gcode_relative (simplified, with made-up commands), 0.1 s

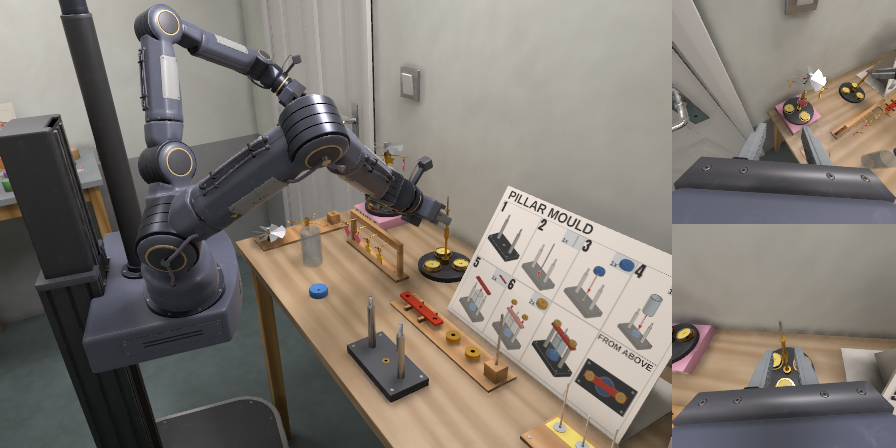R 659 -100 153, 75 28 -60, 35 -94 0, 30. L 508 396 308, 68 -32 -66, -43 -90 0, 50. Camera 123 -1080 699, 24 86 -45, 95 -30 -6

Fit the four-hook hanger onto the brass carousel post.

T1 G91 G1 X-18.1 Y-3.8 Z8.3 A0.0 B0.0 C0.0 S33.6
